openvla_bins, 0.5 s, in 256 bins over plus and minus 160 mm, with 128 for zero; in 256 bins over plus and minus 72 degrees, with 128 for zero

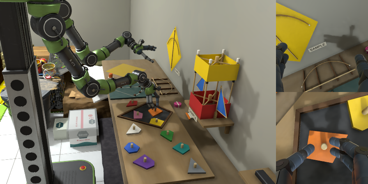R 113 89 1631, 30 93 21, -57 35 -75, 29, tips 0 -23 146, 12 22 147, -12 23 147. L 111 -276 1864, 93 34 16, -15 73 -67, 126, tips 0 75 145, 12 -74 147, -12 -74 147. Base. Camera 866, 3 -89 -45

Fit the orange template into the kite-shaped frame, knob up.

128 135 132 128 128 128 23 128 134 128 128 123 128 128 123 128 128 128 128 128 128 128 255 128 128 128 128 128 128 128 128 128 128 128 128
